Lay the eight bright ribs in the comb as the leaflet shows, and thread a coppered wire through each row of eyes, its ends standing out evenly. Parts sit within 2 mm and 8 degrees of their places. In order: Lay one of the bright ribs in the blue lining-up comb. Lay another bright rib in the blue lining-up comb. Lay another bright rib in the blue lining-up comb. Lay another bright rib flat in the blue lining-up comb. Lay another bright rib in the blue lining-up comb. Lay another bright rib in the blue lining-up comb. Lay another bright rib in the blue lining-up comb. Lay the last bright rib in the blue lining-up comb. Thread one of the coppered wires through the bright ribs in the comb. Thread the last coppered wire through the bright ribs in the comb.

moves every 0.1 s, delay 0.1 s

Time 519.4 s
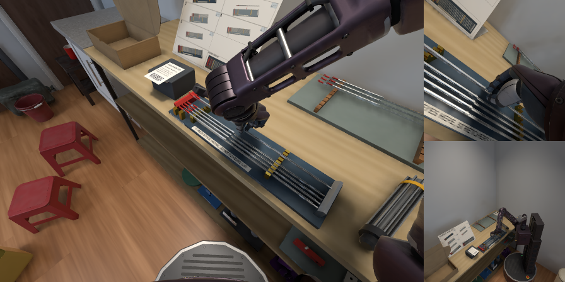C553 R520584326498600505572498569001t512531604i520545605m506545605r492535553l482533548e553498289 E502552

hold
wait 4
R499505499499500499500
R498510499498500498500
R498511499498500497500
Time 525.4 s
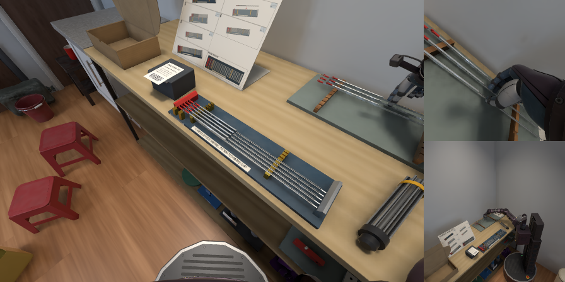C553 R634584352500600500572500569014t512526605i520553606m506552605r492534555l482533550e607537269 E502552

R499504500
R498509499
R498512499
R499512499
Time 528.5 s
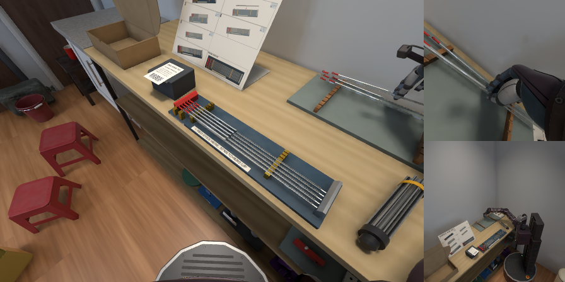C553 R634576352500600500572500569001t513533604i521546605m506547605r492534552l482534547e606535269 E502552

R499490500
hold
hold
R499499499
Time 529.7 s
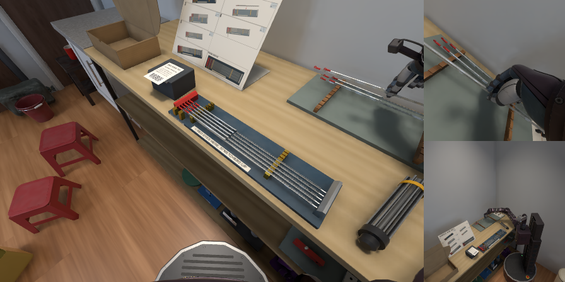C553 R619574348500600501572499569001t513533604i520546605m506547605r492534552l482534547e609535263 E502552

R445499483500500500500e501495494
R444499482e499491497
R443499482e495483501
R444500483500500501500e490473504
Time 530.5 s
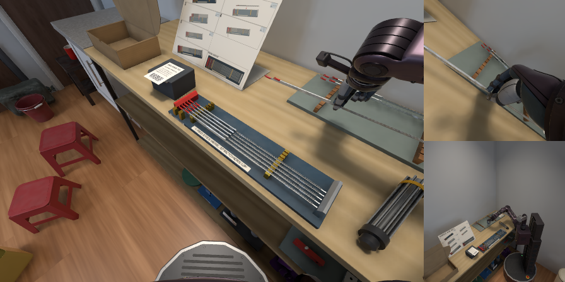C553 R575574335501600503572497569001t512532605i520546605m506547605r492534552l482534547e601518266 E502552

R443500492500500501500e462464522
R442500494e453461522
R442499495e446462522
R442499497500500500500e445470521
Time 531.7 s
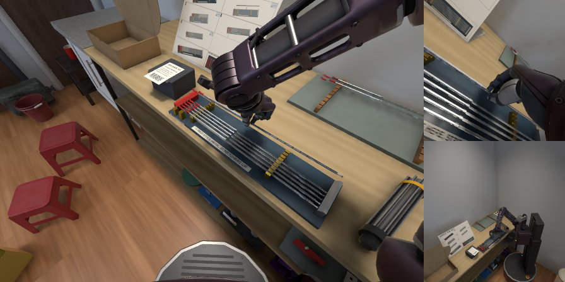C553 R522583328501600504572497569001t512532605i520546605m506547605r492534552l482534547e553497288 E502552

R496507496500500501500
hold
hold
hold
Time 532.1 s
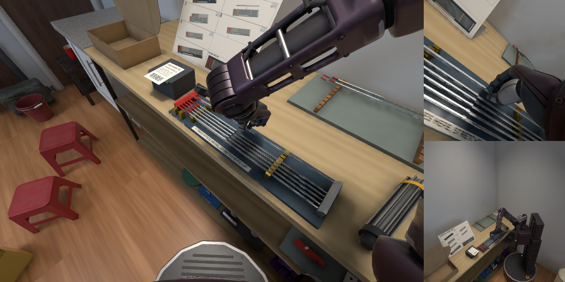C553 R522585327500600504573497569001t512532605i520546605m506547605r492534552l482534547e553499290 E502552

hold
R499504500499502500500
R499508500498503500500
R499509500
R499508500499501499500
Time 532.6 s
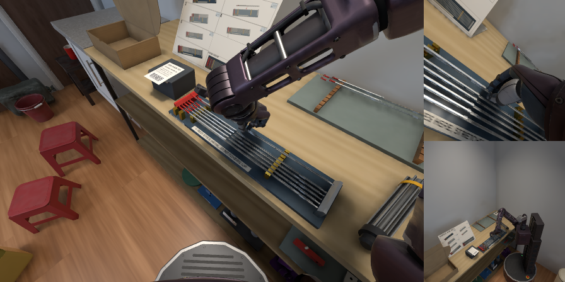C553 R521587328500600502574499567001t512532605i520546605m506547605r492534552l482534547e552501291 E502552

hold
hold
hold
hold
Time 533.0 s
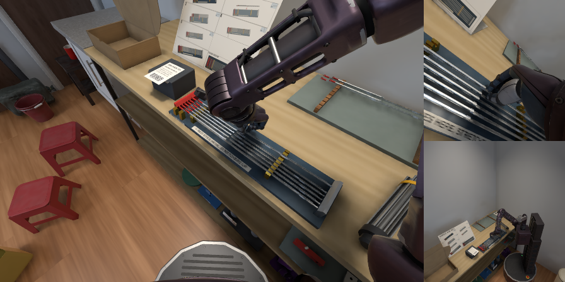C553 R521588328501600501575498567001t512533604i520546605m506547605r492534552l482534547e552501292 E502552

hold
Rt501502500i500499500m500499500
Rt501500500i500499500m500499500
Rt500498500i500502500m500502500
Rt500495500i500504500m500504500
Rt500493500i500507500m500506500r500500501l500500501
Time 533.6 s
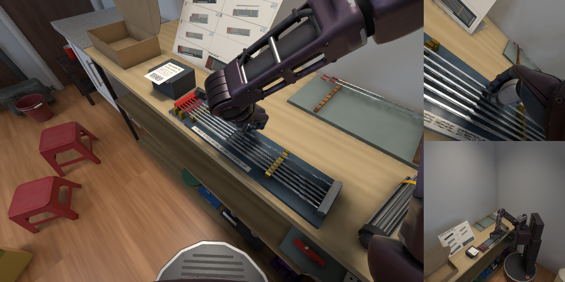C553 R521588328501600501575498567003t512532604i520548606m506549605r492534552l482534547e552501292 E502552

Rt500492500m500505500r500500502
Rt500492500i500503500m500502500l500499502
Rt501495500r500500502l500499502
Rt501500500
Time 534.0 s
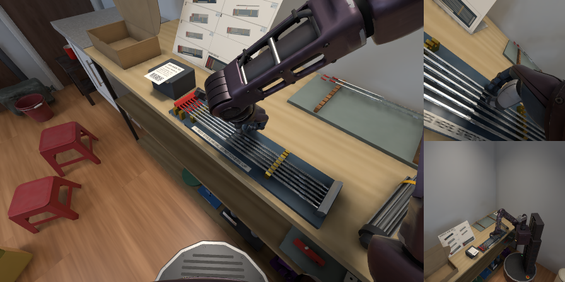C553 R521588328501600501575498567016t512524604i520553606m506553605r492534554l482533549e551502292 E502552

hold
R499496500t500502500
R500490500
R502483502r500499501
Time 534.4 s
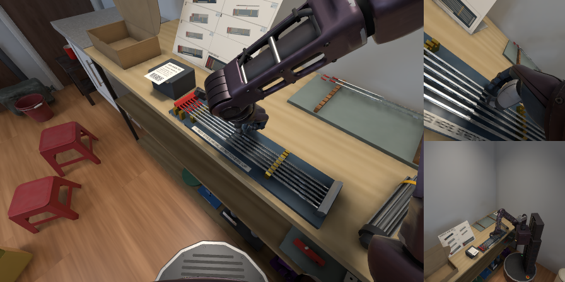C553 R521587328501600501574498567015t513525604i520553606m506553605r492534555l482533550e552501291 E502552

R506478505e507488487
R514477509501501502500e514487484
R526479512503502505500e529491481
R540482513505504509500e547498479
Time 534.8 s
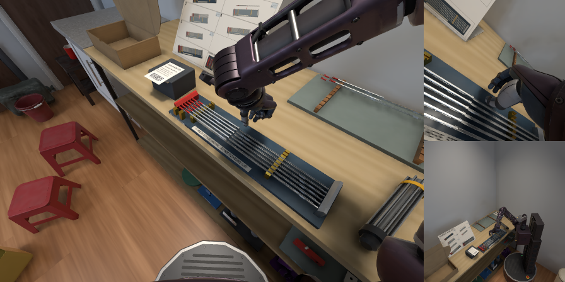C553 R527578331498600503575500566014t513526604i520553606m506553605r492533556l482533550e559497285 E502552

R551488512506506512500e561508476
R557492511508507514500e571520472
R560494511509507515500e575534469
R560495511509507515500e572545466
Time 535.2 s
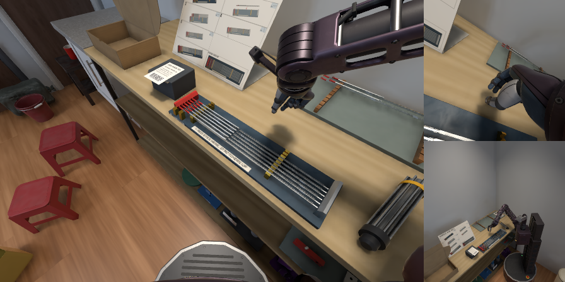C553 R548574336480597514580508559014t513526604i520553606m506553605r492533556l482533550e585504274 E502552

R559494512508507515500e565554465
R558495511508506514500e552554465
R559495512508506513500e540551467
R559497512505504509500e527544475
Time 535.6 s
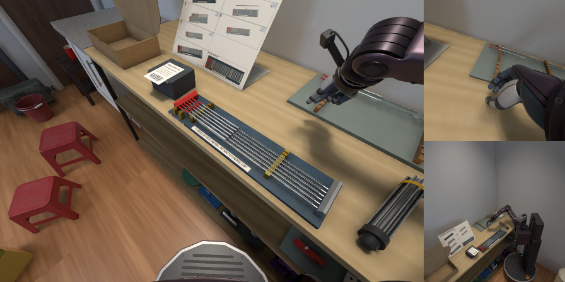C553 R572572342463589526582519554014t513526604i520553606m506553605r492533556l482533550e607524261 E502552

R558499512502502503500
R557501513499499496500
R556502514496495490500
R556503515493493486500
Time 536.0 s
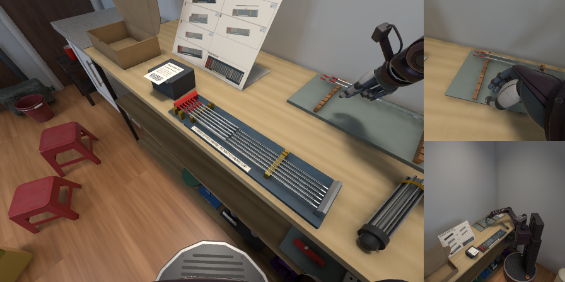C553 R595572347464590525582518555014t513526604i520553606m506553605r492533556l482533550e611533257 E502552

R555504515492492484500
R554505514492492484500
R555505515492492483500
R554505515492492484500e490507526
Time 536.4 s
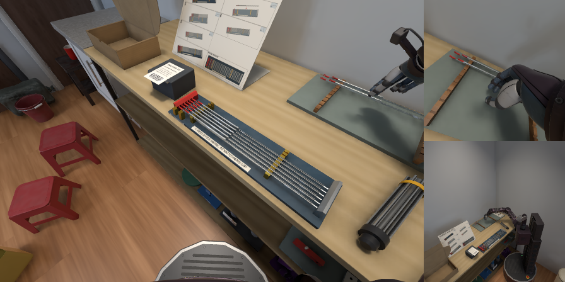C553 R619575352481598511578508562014t513526604i520553606m506553605r492533556l482533550e608532264 E502552

R550506514492493484500e488508529
R542510511494494487500e488507524
R528514509496495490500
R515516505498497494500
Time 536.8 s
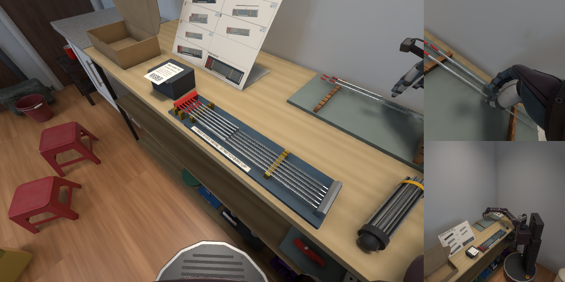C553 R637579356497600501573502568014t513526604i520553606m506553605r492533556l482533550e604535273 E502552

R504515503
R500510501
hold
hold
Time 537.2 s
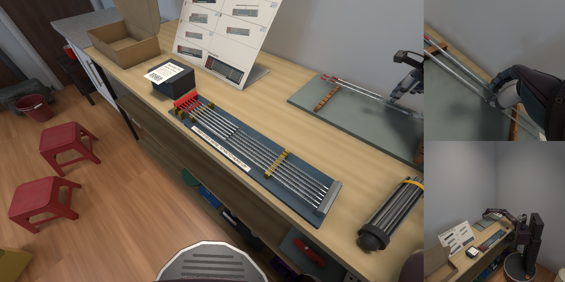C553 R639584356500600500572500569014t513526604i520553606m506553605r492533556l482533550e603537275 E502552

hold
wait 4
R498499499
hold
hold
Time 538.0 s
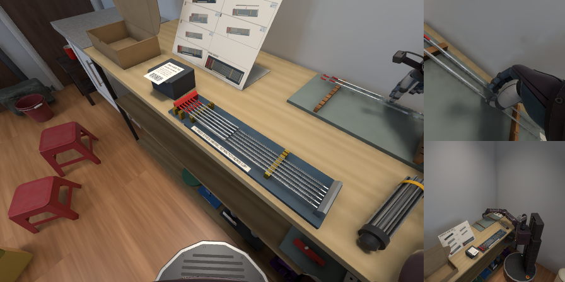C553 R638584356500600500572500569014t513526604i520553606m506553605r492533556l482533550e603537275 E502552

hold
R499504499
R499509499
R499512499
R499511499
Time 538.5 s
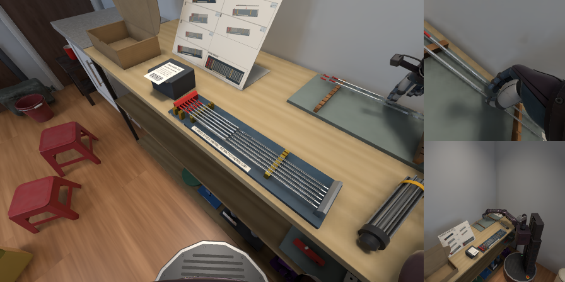C553 R638587356500600500572500569014t513526604i520553606m506553605r492533556l482533550e604539275 E502552

R499509499
R499507499
R498504500
hold
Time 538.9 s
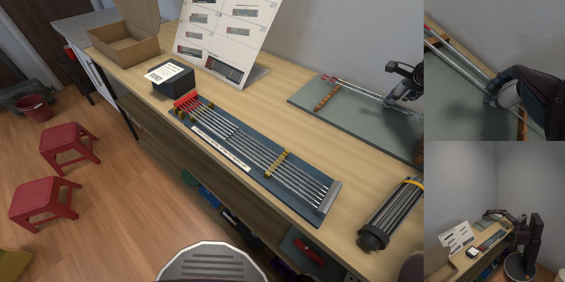C553 R638590356500600500572500569014t513526604i520553606m506551605r492533556l482533550e604540275 E502552

R499501500m499502501
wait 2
Rt500504501i499494500m500496501
hold
Rt500505500i500493499m500496500
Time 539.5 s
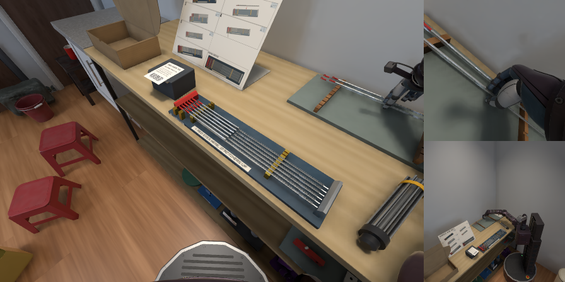C553 R638590357500600500572500569008t513528605i520549606m505549606r492533556l482533550e604540275 E502552

Rt500507500i500493500m500494500
Rt500507500m500495500
Rt500504500m500498500
Rt500504498i499497498m500499498r500500499l500500499
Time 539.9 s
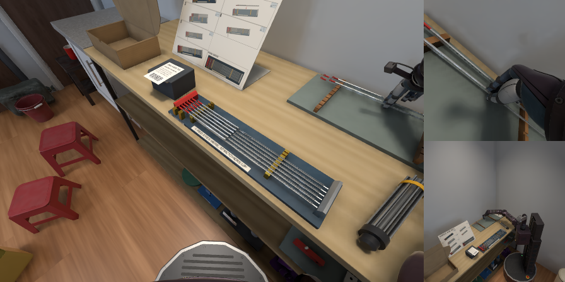C553 R638590356500600500572500569001t513531606i520545606m505545606r492533556l482533550e604540275 E502552

Rr500500498
Ri499498499l500500498
Ri500499499r500500498
hold
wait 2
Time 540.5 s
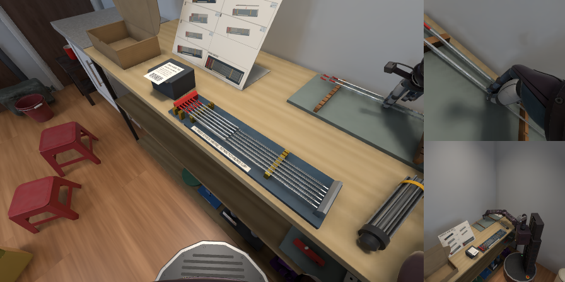C553 R638590356500600500572500569001t513531605i520544606m505545605r492534553l482534547e604540275 E502552

Rt501504499i499499499m500499500r500501499l500501499
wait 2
R499495499
R499488499
R498479499
R498472499
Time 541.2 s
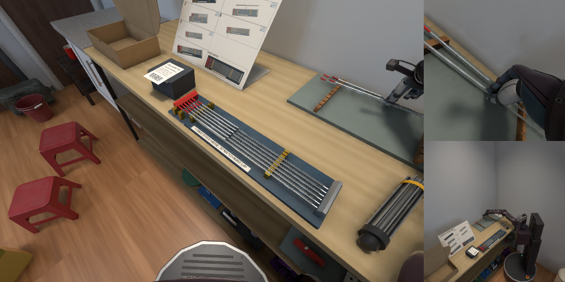C553 R638586356500600500572500569001t513531605i519544606m505545605r492534552l482534547e604539274 E502552

R499471499
R500472499
R500477499
R499483499i501501499
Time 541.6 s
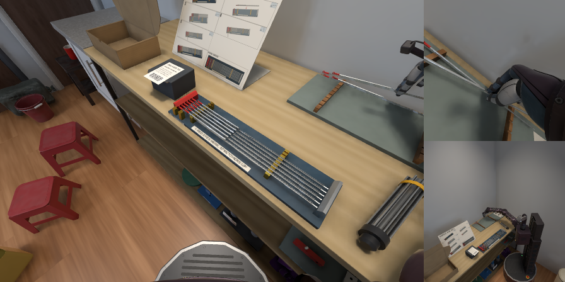C553 R638576356500600500572500569001t512531605i519543606m505546605r492534552l482534547e603535275 E502552

R499490499
hold
hold
hold
